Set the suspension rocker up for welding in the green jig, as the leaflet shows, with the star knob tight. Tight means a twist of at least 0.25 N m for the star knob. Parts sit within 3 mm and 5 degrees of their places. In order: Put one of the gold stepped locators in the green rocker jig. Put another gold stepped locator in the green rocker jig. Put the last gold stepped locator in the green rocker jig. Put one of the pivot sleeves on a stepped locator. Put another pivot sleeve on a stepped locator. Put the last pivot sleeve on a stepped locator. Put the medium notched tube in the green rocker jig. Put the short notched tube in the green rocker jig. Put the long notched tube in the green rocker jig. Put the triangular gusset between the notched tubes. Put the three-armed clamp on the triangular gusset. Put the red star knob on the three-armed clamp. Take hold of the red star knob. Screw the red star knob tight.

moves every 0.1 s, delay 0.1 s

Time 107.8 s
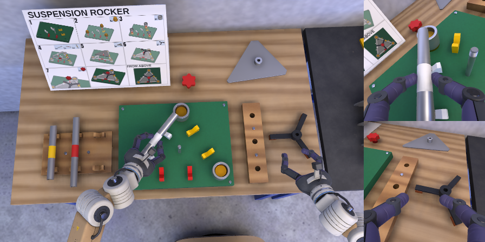C574 R586757298481559579597500523045t500469646i500530646e642744206 L480762310533562571576526441016t500517646i500484646e433726211

hold
L500500499499500501500
L500501499498500503500
L500502499497500503500
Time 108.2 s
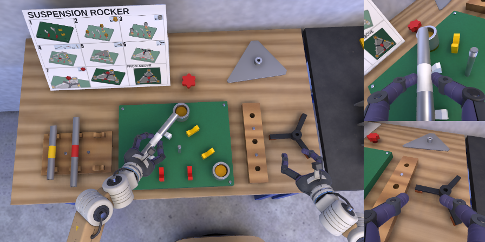C574 R586757298481559579597500523045t500469646i500530646e642744206 L480763311533563570576526440016t500517646i500484646e434726212

L500502499497500502500
L500502499498501502500
L501503499
L501505499500500500500
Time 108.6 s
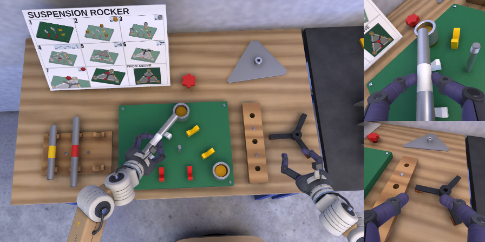C574 R586757298481559579597500523045t500469646i500530646e642744206 L480765311532567567575526439016t500516646i500484646e435725213

L502505499
L502505499501500499500
L501506499502500499500
L500509499503500498500
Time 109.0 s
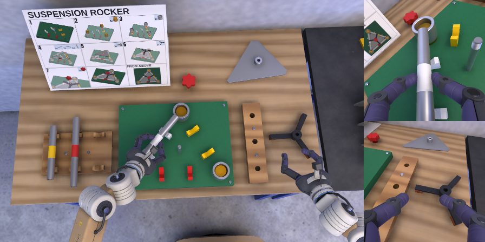C574 R586757298481559579597500523045t500469646i500530646e642744206 L480768311532566568575526439016t500516646i500484646e435727212

L500511498504500497500
L500510498
L500507499
L501505499
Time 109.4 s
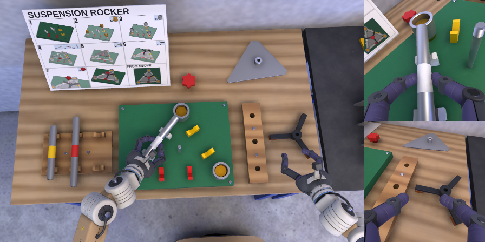C574 R585757298481559579597500523045t500469646i500530646e642744206 L480772311534562570576526440016t500516646i500484646e435730209

L501503498
hold
L500500499
hold
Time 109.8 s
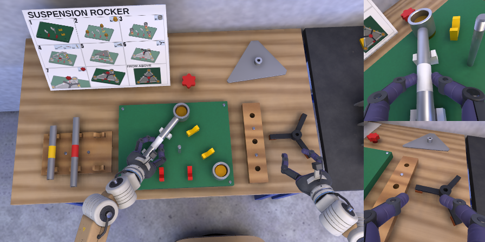C574 R586757298481559579597500523045t500469646i500530646e642744207 L480774311534562571576526440015t500516646i500484646e436730209

hold
Lt500493498i500509497
Lt500501500i500501500
Lt500502500i500498500
Lt500504500i500496500
Lt500503500
hold
Lt500502500i500498500
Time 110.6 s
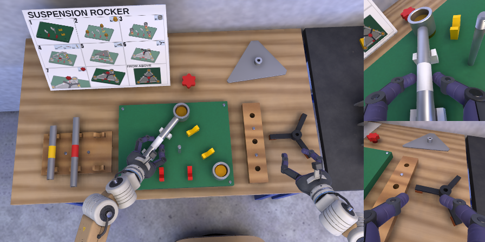C574 R586757298481559579597500523045t500469646i500530646e642744207 L480774311534562570576526440025t500521646i500480646e436730209

L500498499
L500495499t500503500i500497500
L500488499
L500479499
L500471499
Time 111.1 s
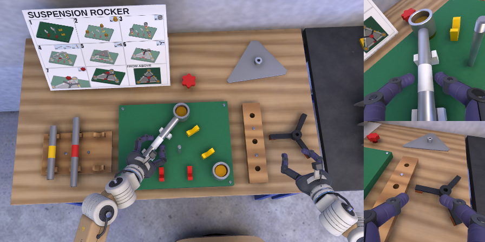C574 R586757298481559579597500523045t500469646i500530646e642744207 L480771311534562571576526440030t500524646i500477646e435729209

L495471498500498499500t500505500i500494501
L485479497499496497500e489490500
L472489495499494495500i500496500e485491493
L460494494499491493500
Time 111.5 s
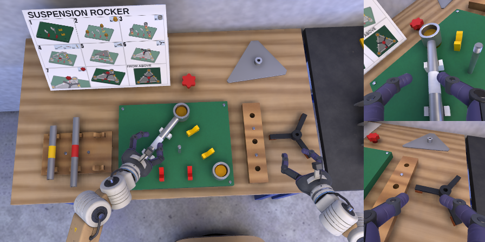C574 R586757298481559579597500523045t500469646i500530646e642744207 L475762310533562571579524443039t500529646i500472647e430725208

L453498493499489491500
L451499493499489491500
L449498493499488491500
L451498493499488491500
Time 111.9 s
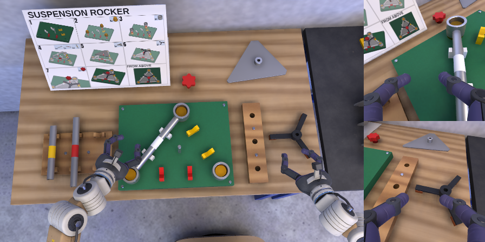C574 R585757298481559579597500523045t500469646i500530646e642744206 L454761308529559575589512457040t500529646i500472646e423723200

L451499493499488491500
L450499493499488491500
L451498493499488491500
L450498493499488491500
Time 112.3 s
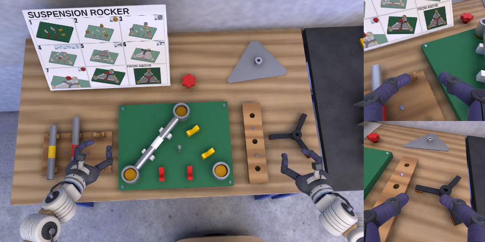C574 R585757298481559579597500523045t500469646i500530646e642744206 L435761306524557579596499471040t500529646i500472646e420721195

L451500493499488491500e493491498
L451502493499488491500e494490501
L453504493499488492500
L455507493499489492500
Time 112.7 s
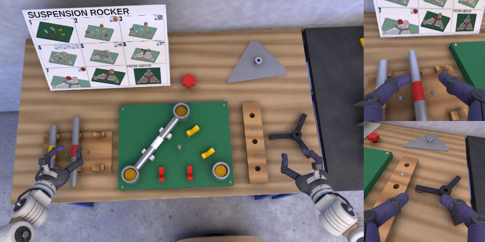C574 R585757298481559579597500523045t500469646i500530646e642744206 L410762303517555582598483491040t500529646i500472646e416717194

L463507494499491493500
L476504496499493496500
L488500498
L496498498500498500500
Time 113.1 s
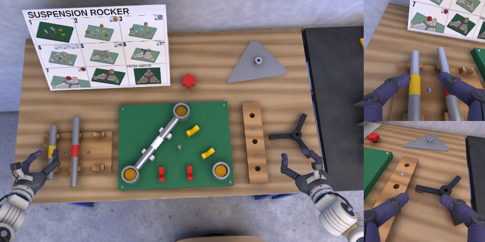C574 R585757298481559579597499523045t500469646i500530646e642744206 L395765302512555583597474503040t500529646i500472646e416714198

hold
hold
hold
hold
hold
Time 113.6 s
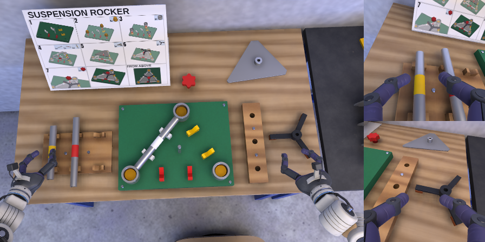C574 R585757298481559579597499523045t500469646i500530646e642744206 L394765301512555583597474504040t500529646i500472646e416714198

L503498499
hold
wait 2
L499499498t500494500i500505500
L497502499
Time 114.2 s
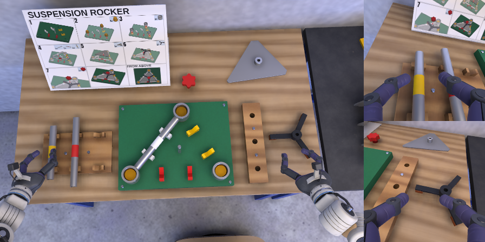C574 R585757298481559579597499523045t500469646i500530646e642744206 L395765302512555583597474504040t500529646i500472646e416714198

L497510501t500499500i500501500
L500517502t500495498i500507498
L504522503t500499500i500501500
L506522504
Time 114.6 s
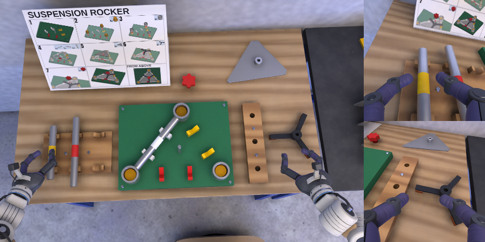C574 R585757298481559579597499523045t500469646i500530646e642744206 L393772303512555583597474503029t500523645i500478646e420714205

L507517503
L504509501
L503504499
hold
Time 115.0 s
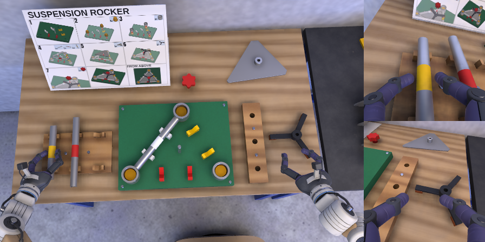C574 R585757298481559579597499523045t500469646i500530646e642744206 L395779304512555583597474503030t500523646i500477646e424713212

hold
Lt500495500i500504500
hold
Lt500494500i500505500
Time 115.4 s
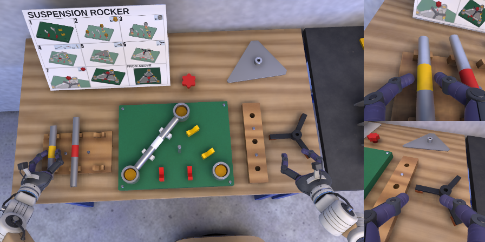C574 R585757298481559579597499523045t500469646i500530646e642744206 L395779304512555583597474504026t500521646i500479646e424713212

Lt500495500i500505500
Lt500499500i500504500
Li500501500
Lt500494498i500507498
Lt500488496i500513495
Lt500485494i500519492
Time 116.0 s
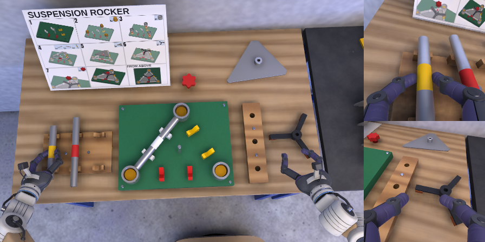C574 R585757298481559579597499523045t500469646i500530646e642744206 L395779304512555583597474504017t500517646i500483647e424713212

hold
Lt500485494i500519492
Lt500486494
hold
L501496498
L501490498e499497500
L503482499e496500494
L505469499e491509481
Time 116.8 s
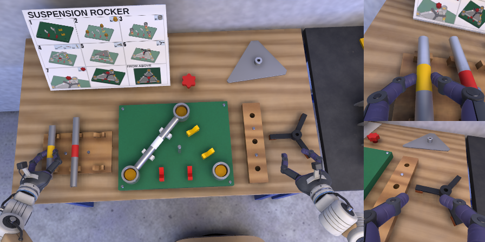C574 R585757298481559579597499523045t500469646i500530646e642744206 L395776305511555583597474504015t500516646i500484646e423713211

L503458497e489511475
L501451496
L505449497
L513458500500499500500
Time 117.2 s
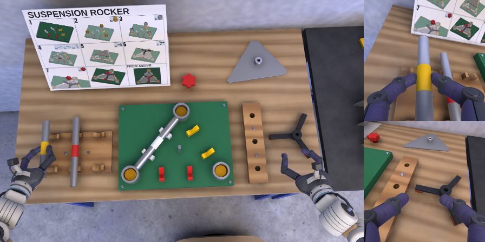C574 R585757298481559579597499523045t500469646i500530646e642744206 L395760304511556582597475504015t500516646i500484646e420716203

L523473501500498499500
L535485502501497499500
L546493502501495500500
L553497502501494500500
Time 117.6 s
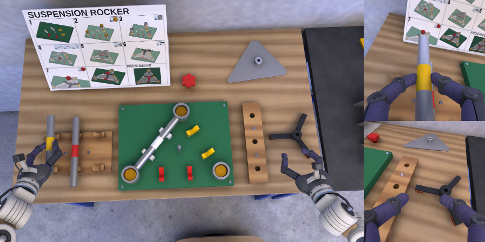C574 R585757298482559579597499523045t500469646i500530646e642744206 L409751305506556583596475510015t500516646i500483646e422723196

L556497502501494500500e527530500
L556497503501494500500e538533508
L556497503501494500500e549535512
L556498503500494500500e555532512
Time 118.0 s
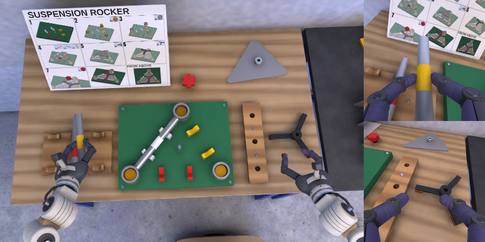C574 R585757298482559579597499523045t500469646i500530646e642744207 L433751306498555583595474519015t500516646i500483646e438738198

L554498503500493500500e547523507
L555498503500493500500e529513501
L557498503500494500500e509503501
L556497503501494500500e490492510
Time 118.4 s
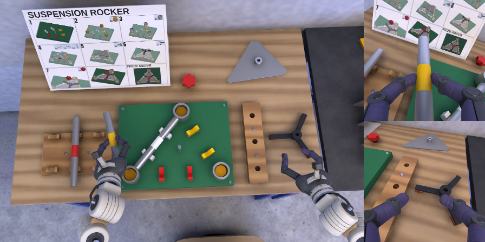C574 R586757298481559579597500523045t500469646i500530646e642744207 L456750308490556582592474529015t500516646i500483646e451744199

L556498502501493500500e485483523
L555500502500493500500e492476537
L555500502500494500500e502468548
L555500501500494500500
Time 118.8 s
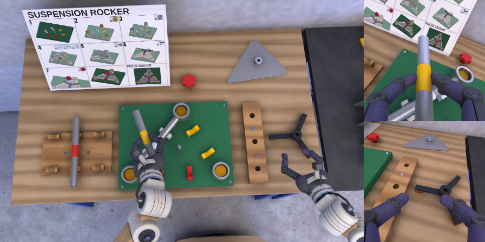C574 R586757298481559579597500523045t500469646i500530646e642744207 L477751309483556581589474537015t500516646i500483646e447738209

L554500501500493500500
L555499501500493500500
L555498501500494500500
L551499501500495500500e558493518
